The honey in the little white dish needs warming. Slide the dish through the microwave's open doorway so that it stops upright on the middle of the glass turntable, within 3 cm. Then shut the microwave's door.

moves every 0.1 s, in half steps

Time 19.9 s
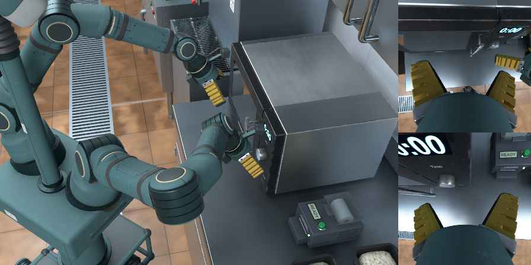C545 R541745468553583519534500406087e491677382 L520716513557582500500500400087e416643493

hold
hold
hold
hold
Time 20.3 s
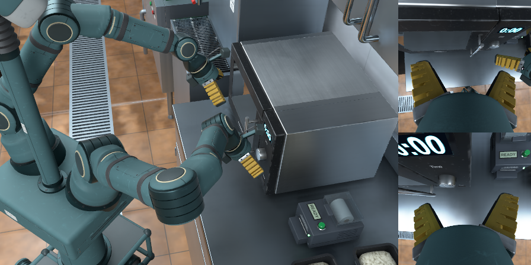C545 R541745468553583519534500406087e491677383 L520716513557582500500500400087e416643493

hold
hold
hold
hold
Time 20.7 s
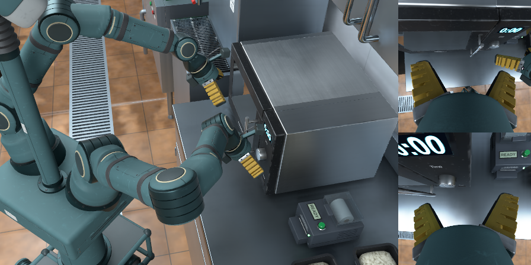C545 R541745468553583519534500406087e491677383 L520716513557582500500500400087e416643493

hold
hold
hold
hold
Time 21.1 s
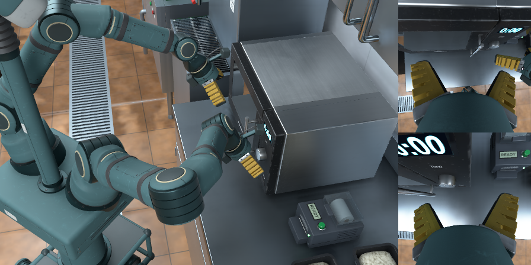C545 R541745468553583519534500406087e491677383 L520716513557582500500500400087e416643493

done
